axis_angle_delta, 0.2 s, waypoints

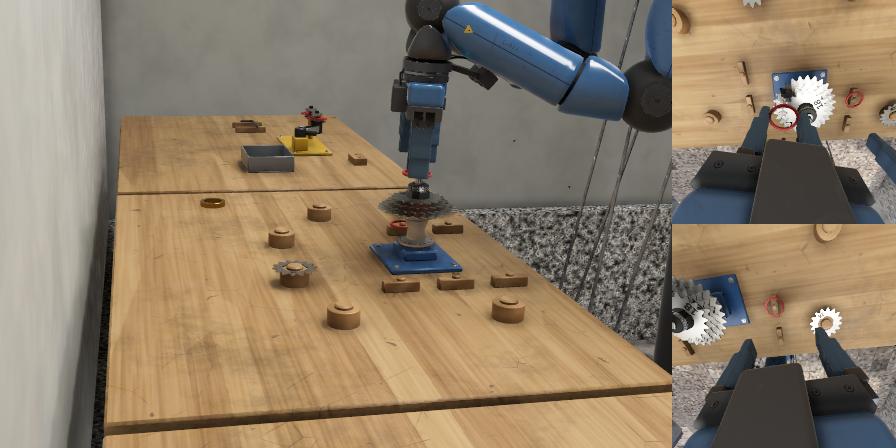R 369 -141 140, 4 3 -100, 4 -100 -2, 85. L 431 52 156, 3 -1 -100, -26 -96 0, 41. Base. Camera 835 1271 430, -22 -94 -27, -97 22 3

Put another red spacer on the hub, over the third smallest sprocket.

right position: -1.6 -5.6 -4.1; rotation: -0.20 0.24 0.95 6.8
left position: -1.4 -3.3 -0.7; rotation: 0.01 1.00 0.09 1.4; gripper: 2.9
base: 0.0 0.0 0.0
